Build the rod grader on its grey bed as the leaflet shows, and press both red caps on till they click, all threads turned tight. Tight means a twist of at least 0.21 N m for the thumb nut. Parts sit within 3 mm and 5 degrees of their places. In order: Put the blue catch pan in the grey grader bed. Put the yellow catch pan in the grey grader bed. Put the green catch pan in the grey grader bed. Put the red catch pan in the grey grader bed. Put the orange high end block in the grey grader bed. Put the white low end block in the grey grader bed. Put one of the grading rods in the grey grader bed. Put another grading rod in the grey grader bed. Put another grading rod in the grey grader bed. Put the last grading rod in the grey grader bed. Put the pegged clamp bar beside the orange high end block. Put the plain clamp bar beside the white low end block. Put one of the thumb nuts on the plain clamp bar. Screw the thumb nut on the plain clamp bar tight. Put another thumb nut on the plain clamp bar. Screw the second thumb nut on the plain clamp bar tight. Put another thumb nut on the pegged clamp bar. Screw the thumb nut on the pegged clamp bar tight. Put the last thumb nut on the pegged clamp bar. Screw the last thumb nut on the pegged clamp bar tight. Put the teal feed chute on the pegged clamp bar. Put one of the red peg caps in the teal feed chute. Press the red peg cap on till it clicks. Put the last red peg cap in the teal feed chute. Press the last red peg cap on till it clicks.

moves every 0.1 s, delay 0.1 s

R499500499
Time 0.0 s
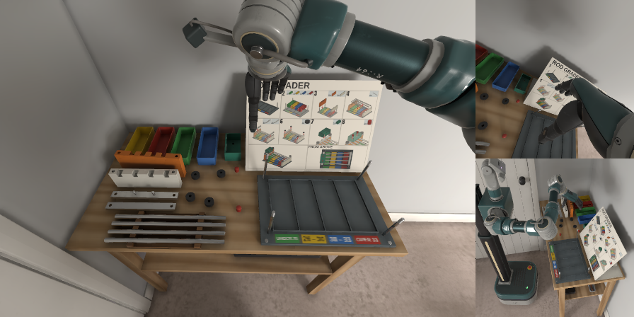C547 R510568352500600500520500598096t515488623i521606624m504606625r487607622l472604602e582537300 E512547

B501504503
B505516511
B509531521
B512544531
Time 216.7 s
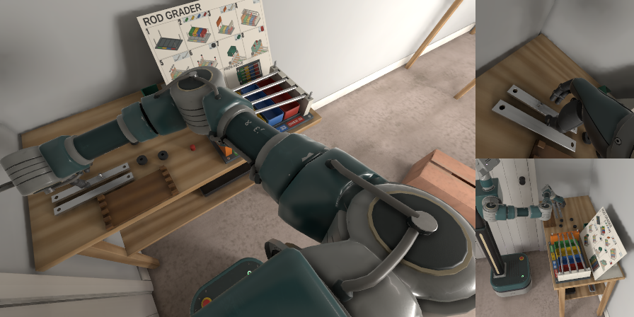C559 R393634319499600500448499585032t515524624i523570625m506570625r490540566l479539560e484573327 E468559

hold
R501502499
R501506499
R501511499
R501514499
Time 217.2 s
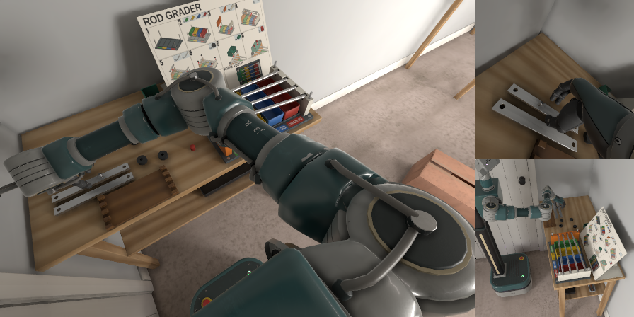C559 R393636319499600500448499585032t515524624i523570625m506570625r490540566l479539560e484574327 E468559

R500513499
R500509499
R500505499
hold
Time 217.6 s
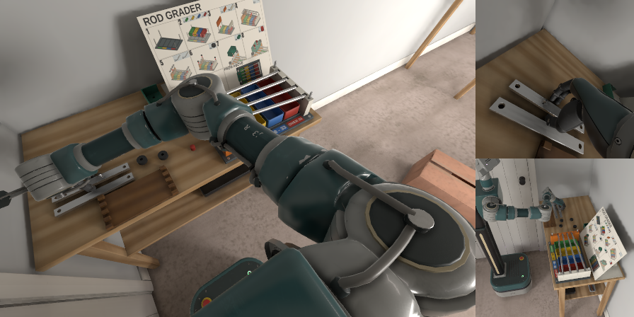C559 R393640319499600500448499585031t515524624i523570625m506570625r490540566l479539560e484576326 E468559

hold
R501500499
R501499499t500501500i500498500m500497500
Rt499504500i500496500m500495500
Ri500496500
R500499499i500496500m500495500
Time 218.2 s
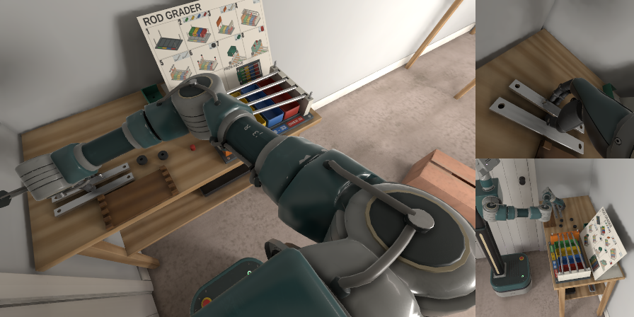C559 R393640319499600500448499585026t515526624i523567625m506567625r490540566l479539560e484576326 E468559

Rt500503500i500496500m500495500
R500499499t500503500i500496500m500495500
Rt500504500i500496500m501500500
Rt501500500i500499500m500499500
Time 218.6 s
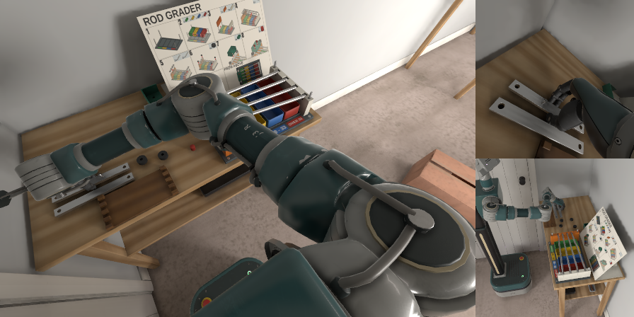C559 R393640319499600500448499585020t515528624i524563625m506563626r490540566l479539560e484576326 E468559

Rt501504499i500499500m500497499l500500499
Rt501508498i499497499m499494498r500500497l500500497
Rt501512497i499495498m500494497l501500497
Rr500500497
Rt501512497i500495499m500493498r500500497l501501497
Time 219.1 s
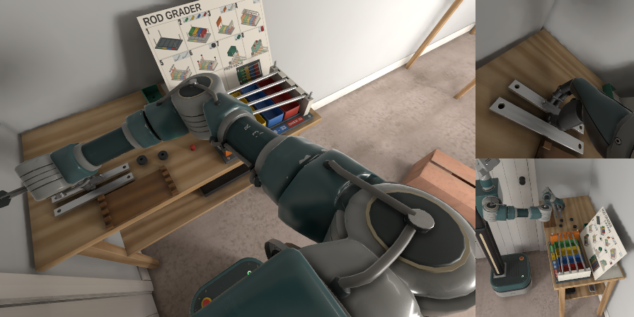C559 R393640319499600500448499585018t515529624i523562625m507562625r490540563l479539557e484576326 E468559

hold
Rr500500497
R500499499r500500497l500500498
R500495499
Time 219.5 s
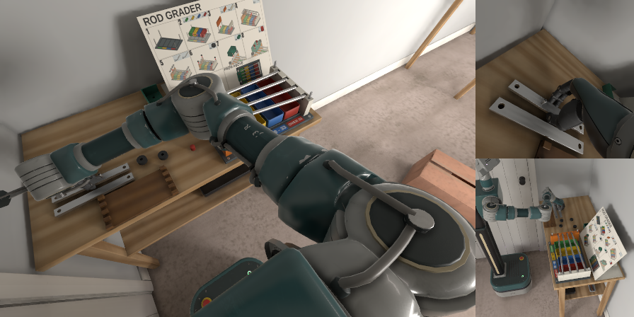C559 R393640319499600500448499585018t515529624i524562626m507562626r490540560l479540555e484576326 E468559

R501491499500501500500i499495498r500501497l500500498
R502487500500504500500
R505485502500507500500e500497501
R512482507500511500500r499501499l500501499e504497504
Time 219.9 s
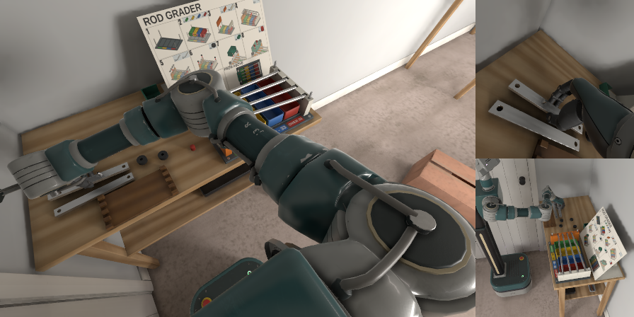C559 R394635319499600500452499588018t515529624i524562625m507562626r491541557l479540552e484574327 E468559

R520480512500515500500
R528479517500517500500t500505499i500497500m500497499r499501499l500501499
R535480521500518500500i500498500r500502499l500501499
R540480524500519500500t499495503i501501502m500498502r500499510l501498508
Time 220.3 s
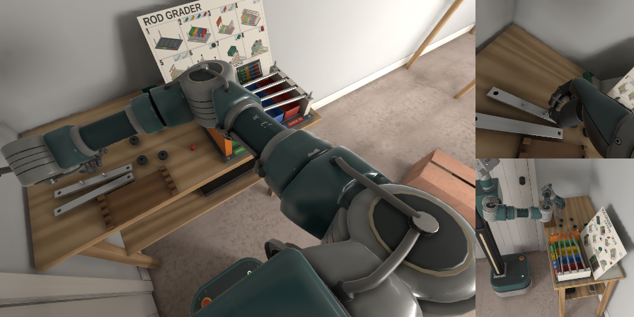C559 R406627327499600500475499597000t516541622i523556624m506555623r490542556l478541551e491571332 E468559

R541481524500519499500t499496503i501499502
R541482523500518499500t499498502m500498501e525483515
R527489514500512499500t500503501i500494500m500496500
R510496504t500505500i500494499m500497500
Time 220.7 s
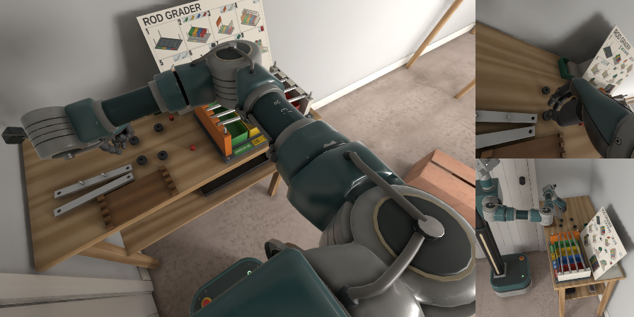C559 R421620336498600501499499600001t515538624i524555626m506552625r490540566l479539559e500565338 E468559

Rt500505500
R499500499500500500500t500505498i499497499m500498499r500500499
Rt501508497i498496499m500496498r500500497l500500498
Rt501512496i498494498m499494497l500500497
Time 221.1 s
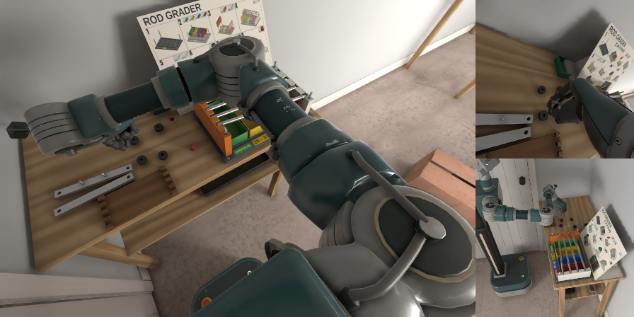C559 R421620336499600500500500600000t515542624i524551625m506551625r490540565l479539559e501565338 E468559

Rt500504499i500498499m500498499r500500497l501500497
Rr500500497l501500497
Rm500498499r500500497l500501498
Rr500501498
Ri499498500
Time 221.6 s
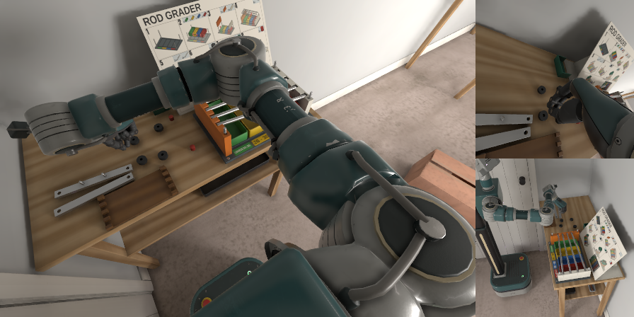C559 R421620336499600500500500600000t515542624i524551625m506551625r490540561l479540555e501565338 E468559

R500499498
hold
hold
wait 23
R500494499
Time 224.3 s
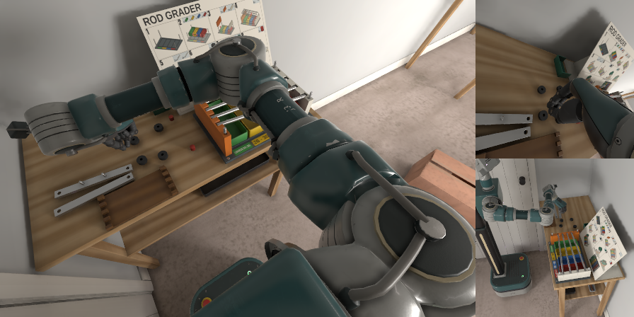C559 R421620336499600500500500600000t515542624i524551626m506551625r490541561l479540555e501565338 E468559

R500489499m500498499
R500487499t500498500i500503500m500503500r500500501l500500501
R499488498501498500500t500489500i502512500m500512500r500500502l500500502e499485501
R495490496501494500500t500483500i501516500m500514500l500500503e499482501
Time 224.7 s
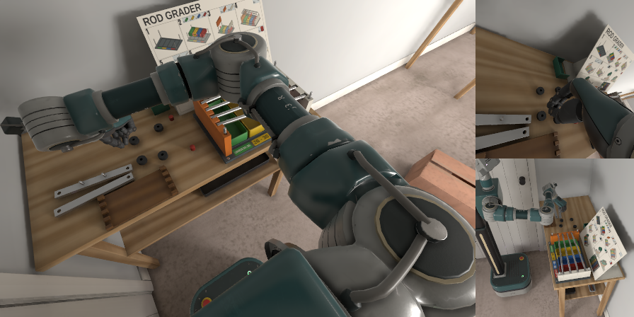C559 R421615336499600500500500600000t515541624i524552625m506552625r490541561l478540555e501561339 E468559

R490494493501491500500t500484500i500515500m500516500r500500502e496489499
R480502486501489499500i499510500r500500502e486496494
R470510480501488499500r500500502l500500501e477502489
R463516477501487500500r500500502e474509486
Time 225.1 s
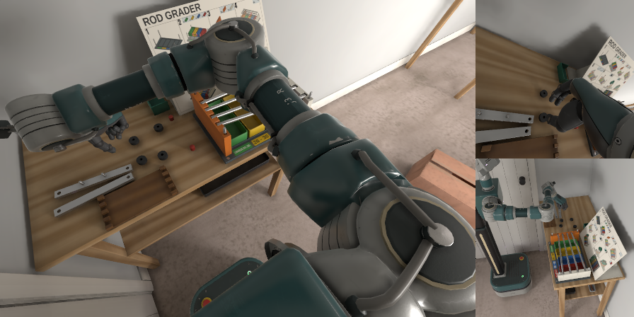C559 R415614332499600502485498599030t515524624i524569625m506569625r490541564l478540558e495558336 E468559

R462521476501487501500
R465526478501487501500r500499501l501499501
R470529481501488500500r500499501
R479527486501490500500
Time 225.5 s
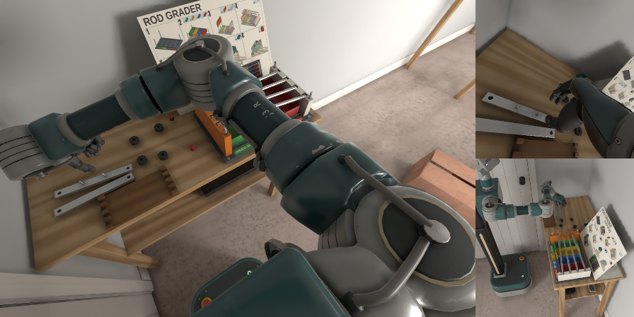C559 R400625323499600503467497594032t515523624i524570626m506570625r490541566l479539559e484564329 E468559

R488523491500492501500e494518493
R495516496500495501500e500517497
R500510499
R501504499
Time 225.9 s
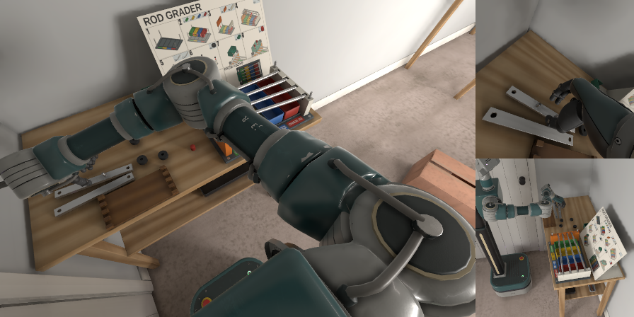C559 R395633320499600503458497591032t515523624i524570626m506570625r490540566l479539559e483569327 E468559

hold
hold
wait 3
R500501500499499500500t500502500i500498500m500498500
R500503500t500504500
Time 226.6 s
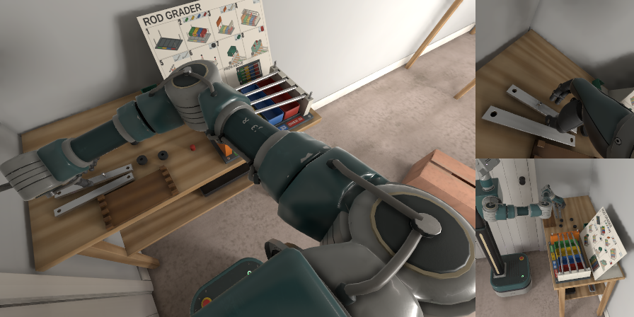C559 R395634320499600503457497590032t515523624i524570626m506570625r490540566l479539559e483570327 E468559

R500509500498500500500t500502500
R500514499498500499500t500503500i500498500m500499500
R500515499t500499500i499500500e501512497
R500511498i500501500e502514497
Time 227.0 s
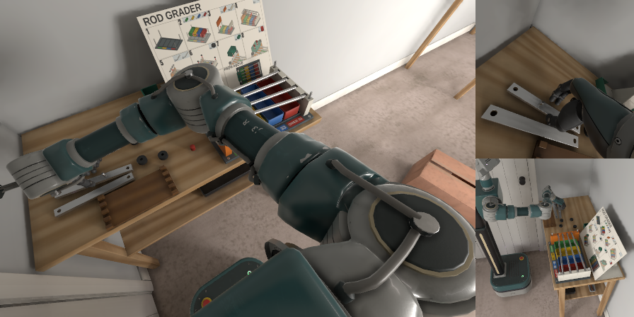C559 R395639320499600500457500590026t515527624i524567626m506568625r490540566l479539559e483573326 E468559

R500505499t500499500i500501500
R501502499
hold
hold
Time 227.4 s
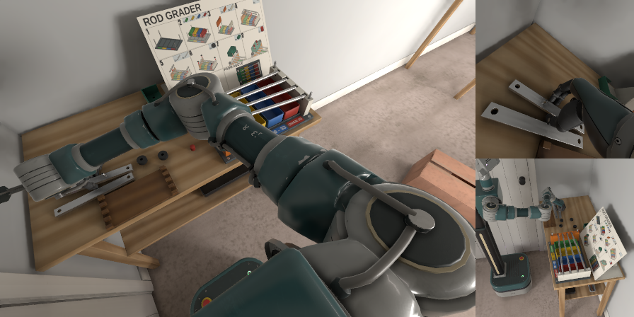C559 R395641320499600500457500590027t515526624i524568625m506568625r490540566l479539559e483575326 E468559

hold
R500501499t500499500
R500500499t500502500i500497500m500498500
Rt500504500i500495500m500495500
Ri500495500
R501500499t500504500i500494500m500495500
Rt500499500i500494500m500499500
Rt500502499i500498499
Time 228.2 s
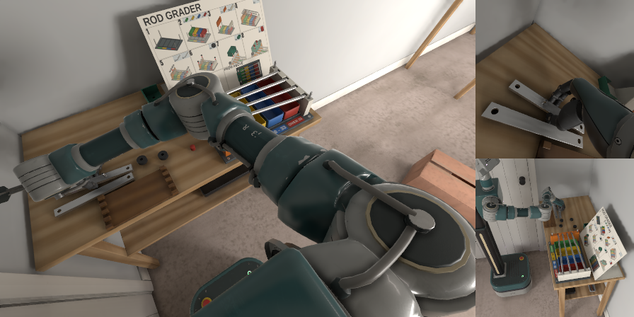C559 R395640320499600500457500590020t515529624i524563626m506563626r490540566l479539559e483575326 E468559

Rt501507498i499497498m500498498r500500498l500500499
Rt501513497i499496498m500495498r500500497l500500497
Rl501500497
Rr500500497
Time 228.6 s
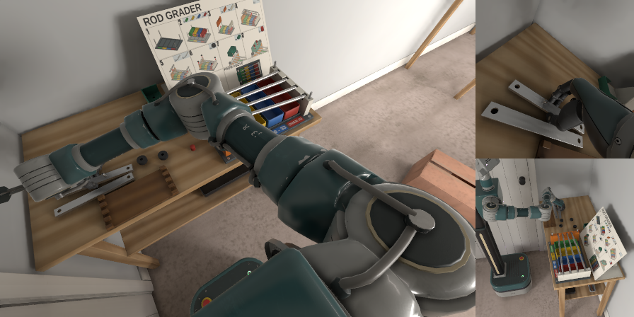C559 R395640320500600500457500590018t515530624i524563625m507563625r490540563l479539557e483575326 E468559

Ri499495498r500500497l501501497
hold
Rr500500497
Ri499495499r500500497l500500498
R500497499
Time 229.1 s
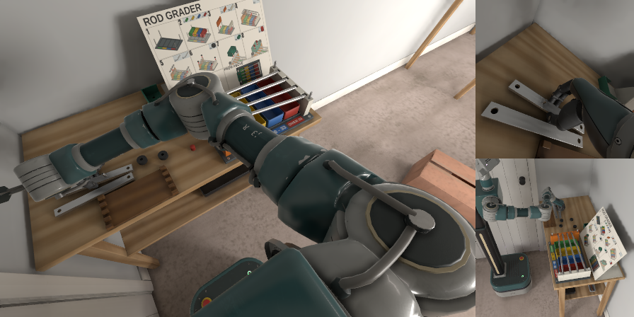C559 R395640320500600500457500590018t515530624i523563625m507563625r490540560l479540554e483575326 E468559

R500494499
R500492499r500501498l500501499
R500492499
R500495499
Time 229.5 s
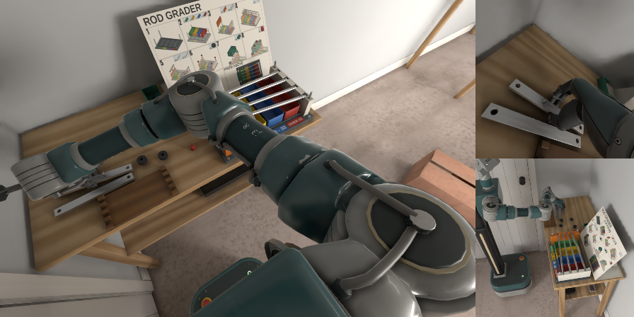C559 R395639320499600500457500590018t515530624i523563625m507563625r490540558l479540552e484574326 E468559

Rm499495498r499501499l500501499
hold
hold
Rr500502499
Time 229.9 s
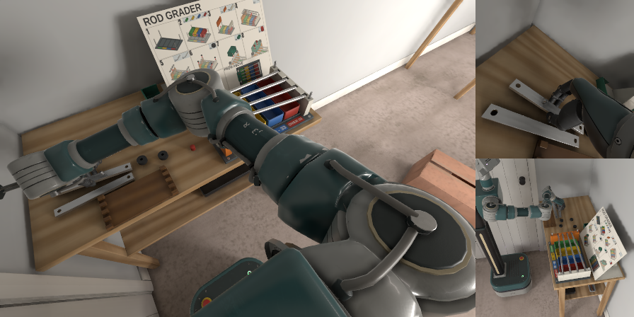C559 R395638320499600500457500590018t515530624i523563625m506563625r490541556l478542551e483574327 E468559

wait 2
R501495499500501500500
R502489499500504500500
R506482501500507500500
R512478504500510500500
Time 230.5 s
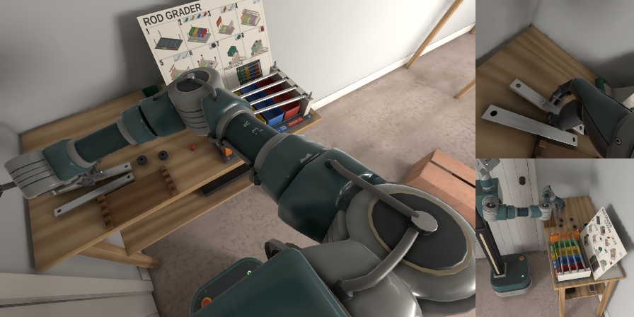C559 R396635320499600500460500592018t515530624i523563625m506563625r490543556l478542551e483572327 E468559

R522476509500514500500
R532476512500516500500
R539478514500518500500
R544481516500518499500
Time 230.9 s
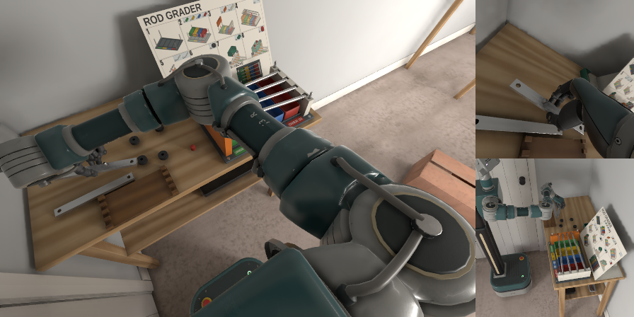C559 R404626324499600500477500597018t515530624i523563625m506563625r490543556l478542551e488568331 E468559

R545483518499518499500t500510497e526487516
R546484519499518499500e527476516
R545485520500519499500e526466514
R545484521500519499500
